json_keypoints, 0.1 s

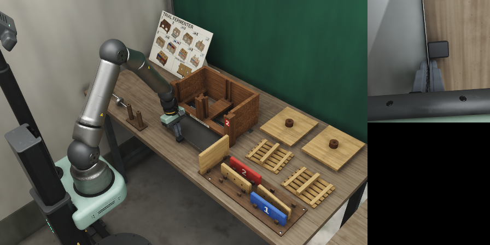R 493 18 16, 0 -21 -98, -100 1 -1, 3. Base. Camera -274 -1039 1234, 45 60 -66, 74 -66 -9
{"arm": {"points": [493.0, 43.6, 133.1, 504.7, 18.2, 15.8, 482.0, 18.5, 15.7]}, "base": [0.0, 0.0, 0.000]}

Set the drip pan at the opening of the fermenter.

{"arm": {"points": [512.0, 43.8, 133.0, 524.0, 18.2, 16.0, 504.0, 18.4, 15.6]}, "base": [0.0, 0.2, 0.000]}
